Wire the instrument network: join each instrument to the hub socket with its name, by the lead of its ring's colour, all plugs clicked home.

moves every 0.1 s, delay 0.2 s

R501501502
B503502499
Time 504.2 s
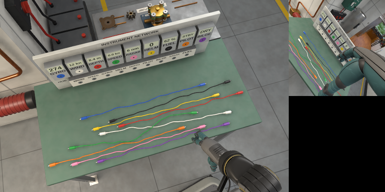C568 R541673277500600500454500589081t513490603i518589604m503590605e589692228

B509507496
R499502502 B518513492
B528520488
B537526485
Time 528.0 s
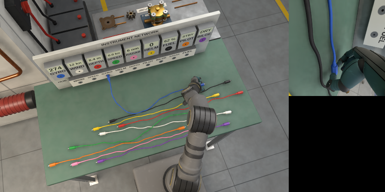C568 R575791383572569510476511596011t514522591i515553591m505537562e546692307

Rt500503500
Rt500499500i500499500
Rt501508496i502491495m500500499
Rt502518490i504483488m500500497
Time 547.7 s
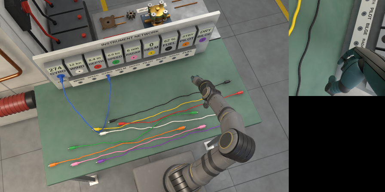C568 R574774382553572545424515563022t514516591i513563592m506537562e570686284

R562512507502519499500
R558515508503518499500
R547518507503517499500e505516518
R536520506502514499500
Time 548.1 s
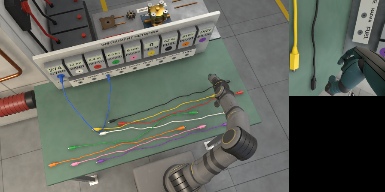C568 R596777384561571535439513578022t514516591i513563592m506537562e573690287

R522519504502511499500
R511515503501508499500
R504510502
R501505501
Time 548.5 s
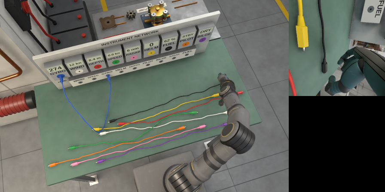C568 R608783385566570527453511587022t514516591i513563592m506537562e575695293

hold
hold
R501505502500498499500t500503500i500497500
R503509505500497499500t501505500i501495500
R504513506500496499500
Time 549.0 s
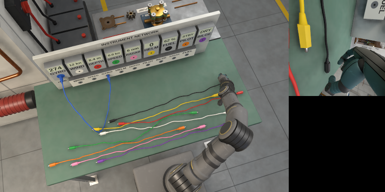C568 R609785386567569525455511589022t514516591i513563592m506537562e574696295

R503515505500497500500t500503500i500495500
R502515503501497500500t500502500i500495500
R501514502i501495500
R501511501500498500500t500502500i501495500
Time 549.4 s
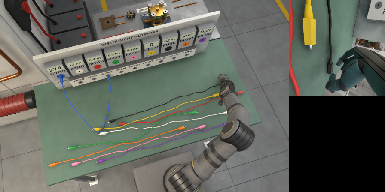C568 R610788387567569528452512587015t514520591i514558592m506537562e577700295

R500508501t500503500i500495500
R500505500500499500500t500503500i500495500
Rt500504500i500496500
hold
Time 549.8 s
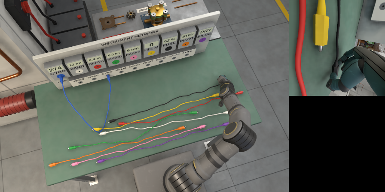C568 R610792388566569529450511586009t514523591i515552592m506537562e580703295

Rt501503498i501496498
Rt502513493i503487492m500500498
Rt503522486i505480485m500500497
R500501500t503524484i505480484
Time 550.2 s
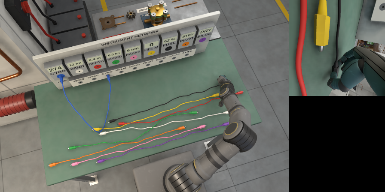C568 R610792388566568530450511586006t514525591i515550592m506537562e580703295

R499498500t503525483i505478484m500500497
R499490499499499499500
R498479498499498498500t503522485i505480486m500500497
R498465497498497497500t502518488i504483489
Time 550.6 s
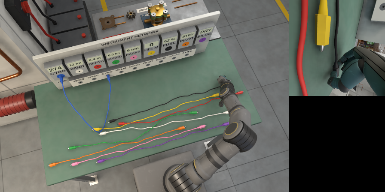C568 R610792388566569530450511586003t515527591i516548591m506537559e580703295

R499451496497495497500t501514491i502487492m500500497
R500440495497493495500t500510494i502491495
R502434494497490493500t500507496i501494497m500500498
R502432494497488491500t500507496m500500498
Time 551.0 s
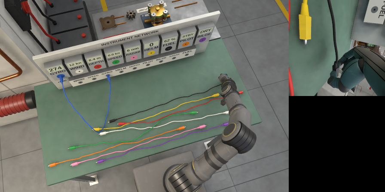C568 R609782387567567531447514584003t516527591i516548591m506537556e576696293

R502432494498487491500t500505497i500495497m500500498
R501432495499487492500t501508496i501493496m500501498
R500433495500489494500t501511494i502490494e488483477
R500438496500492496500t501514492i502488492e486485482
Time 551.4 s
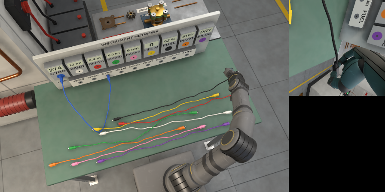C568 R610759385569562537439522576004t515526591i516548592m506537554e571687284

R499449496501495497500t502517491i503486491
R496466497501496498500t502518489i502484489
R488485498500494498500t502519489
R476502499500490497500t502516491i502486491
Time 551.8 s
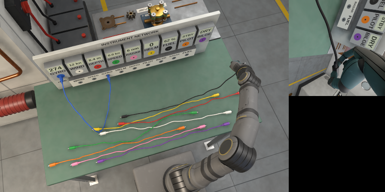C568 R610737384568558545433526569004t515526590i517548591m506538552e567682277

R464515499499485495500t501511494i501490494m500500499
R456522499499482494500t501508496i500493496
R451527500498480493500
R451530502498480493500t502507497m500500501
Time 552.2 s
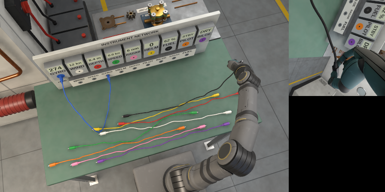C568 R604735383565556551427528562004t514527590i517548591m506538552e566680274

R452533504498480493500
R454534507497480493500
R455536510497480492500t501509496
R457537512496480491500t501510495i502491496
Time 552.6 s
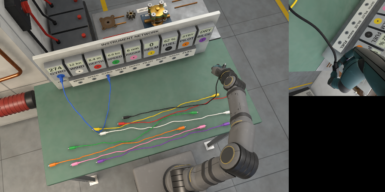C568 R587744384556552564417536544004t515526591i515548591m506538552e568681272

R460538514495481491500
R462538517495481491500
R464538520494482490500t501511495i501491495
R467538523493482490500
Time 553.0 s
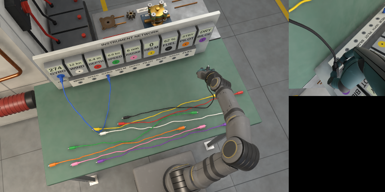C568 R572756388546550574414546522004t515526591i516547592m506538553e571685279

R471537526492482489500t501512494i500490494
R477534527492483490500t502513493i500489493
R483529528492485491500t502514493i500488492
R489522525493487492500t503515492i499487491
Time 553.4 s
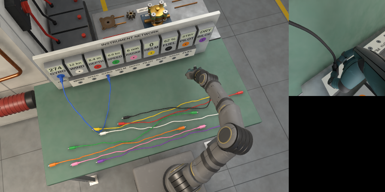C568 R561768396535551579417556500004t515527591i518547592m506538553e570691292

R495515520494490494500t503514493i501487492
R498509513496494496500t502510495i501491495
R500505507498497498500t502508497i501494497
hold
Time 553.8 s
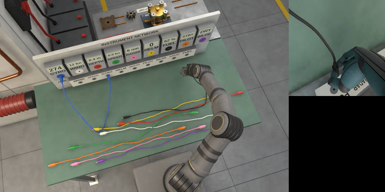C568 R556776404527555579425563482004t515526591i516547592m506538553e568699303

Rt501507496
hold
hold
R501498505499500499500
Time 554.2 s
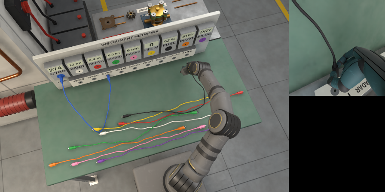C568 R556777406526556579426564479004t516526591i516547592m506538553e567701305

R502495511497500499500t500508496
R502494516496500499500i501493496
R502494518495500499500
R500496517496500499500t501509496
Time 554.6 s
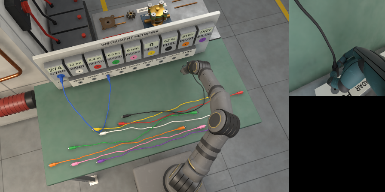C568 R556777407526556578427564478004t516526591i516547592m506538553e567702306

R499497515497500499500
R499499510498500499500
hold
hold
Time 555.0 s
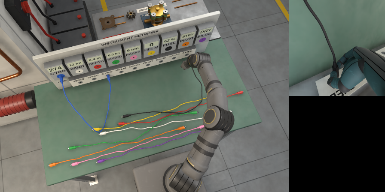C568 R556775413527560575427564475004t515526591i515547592m506538553e564706311

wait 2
R500501501
R500501502
R499501504
R498501505
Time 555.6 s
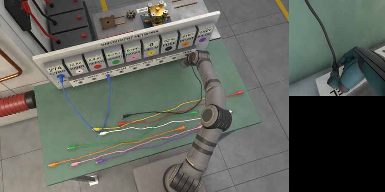C568 R556775414527561575428564474004t516526591i515547592m506538553e563708313

R498501505
R498501504
Ri502492496
Rt500511495i502490495
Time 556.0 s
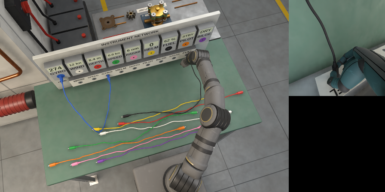C568 R556775416527561575428564474004t516526591i515547592m506538553e562709314

R500501502t500513493i502488493
Rt500515493i502487492
Rt501516492i502486491
Rt501517491i502484490
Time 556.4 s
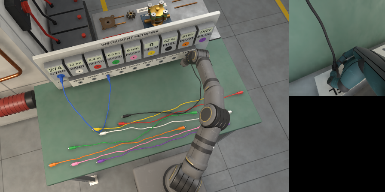C568 R556775416527561575428564474004t516526591i517547592m506538553e562709314

R500500503t502524485i505479484
R501499506t503526482i506477481
R500499508t503527481i506476480
R499500510
